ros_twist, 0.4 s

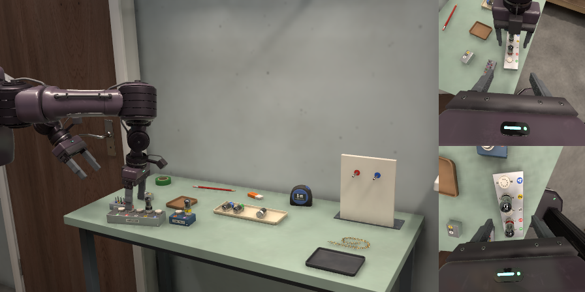R 421 -271 910, -4 13 -99, -96 -28 0, 84. L 379 -127 1005, 18 -62 -77, -96 -28 0, 80. Camera -727 -1313 1489, 82 51 -26, 52 -85 -5

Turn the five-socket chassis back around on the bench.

right_twist: {linear: {x: -0.001, y: 0.001, z: -0.027}, angular: {x: 0.00, y: 0.00, z: 0.00}}
right_gripper: {position: 0.084}
left_twist: {linear: {x: 0.000, y: 0.000, z: 0.000}, angular: {x: 0.00, y: 0.00, z: 0.00}}
left_gripper: {position: 0.080}
